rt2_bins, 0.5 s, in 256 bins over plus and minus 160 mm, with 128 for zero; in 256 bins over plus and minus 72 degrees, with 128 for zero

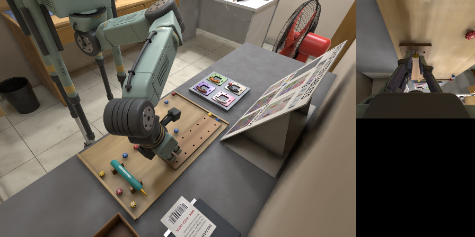R 765 -84 49, -3 43 -90, -100 -7 0, 15. Base. Camera 996 -302 520, -48 50 -72, 70 72 3

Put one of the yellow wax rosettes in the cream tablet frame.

0 128 128 126 128 128 128 236 128 128 128
